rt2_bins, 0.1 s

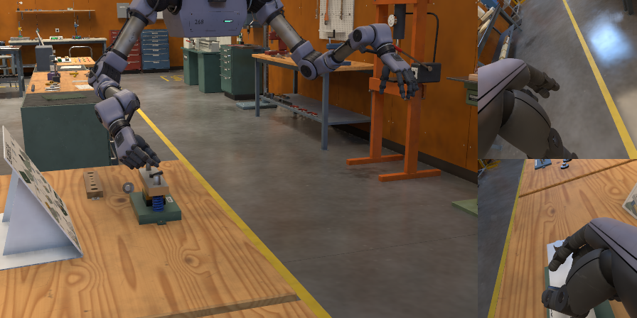R 519 -432 148, 33 67 -66, 82 -56 -15, 13, tips 15 27 124, 22 67 125, 5 44 74, -11 40 66, -27 37 60. L 593 425 293, 0 0 -100, -100 0 0, 96, tips 15 12 123, 26 -105 124, 5 -106 125, -16 -106 122, -40 -102 103. Base. Camera 2068 -1019 571, -85 47 -25, 49 87 -1

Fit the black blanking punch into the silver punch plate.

0 128 128 122 128 128 130 222 128 129 128 128 128 128 128 128 128 128 128 128 128 128 128 128 128 128 128 128 128 0 128 128 128 128 128 128 128 128 128 128 128 128 128 128 128 128 128 128
